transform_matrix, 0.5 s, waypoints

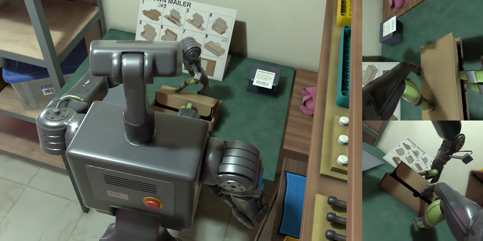R 412 -25 896, 53 2 -85, 85 -1 53, 66, tips 15 8 125, 24 85 125, 6 92 124, -10 40 66, -21 39 59. L 557 -11 913, -7 43 -90, -45 79 41, 89, tips 12 6 125, 21 -102 125, 6 -95 125, -10 -42 59, -21 -41 53. Base. Camera -447 -188 1889, 65 14 -75, 23 -97 2
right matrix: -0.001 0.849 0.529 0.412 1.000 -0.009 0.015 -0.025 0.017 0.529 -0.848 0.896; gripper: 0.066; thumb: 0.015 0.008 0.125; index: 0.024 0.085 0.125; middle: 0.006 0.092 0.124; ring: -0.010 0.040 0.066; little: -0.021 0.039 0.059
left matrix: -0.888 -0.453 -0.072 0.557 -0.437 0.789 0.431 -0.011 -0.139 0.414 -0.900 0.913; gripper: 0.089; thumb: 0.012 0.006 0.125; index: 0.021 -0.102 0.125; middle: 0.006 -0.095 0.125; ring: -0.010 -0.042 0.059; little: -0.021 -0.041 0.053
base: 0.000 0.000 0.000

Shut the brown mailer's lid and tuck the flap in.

right matrix: -0.002 0.844 0.536 0.417 1.000 -0.009 0.018 -0.026 0.020 0.536 -0.844 0.896; middle: 0.007 0.093 0.126
left matrix: -0.892 -0.446 -0.071 0.555 -0.432 0.796 0.424 -0.012 -0.132 0.409 -0.903 0.911; gripper: 0.086; thumb: 0.015 0.003 0.126; index: 0.024 -0.098 0.126; middle: 0.006 -0.096 0.125; ring: -0.010 -0.041 0.061; little: -0.022 -0.040 0.055
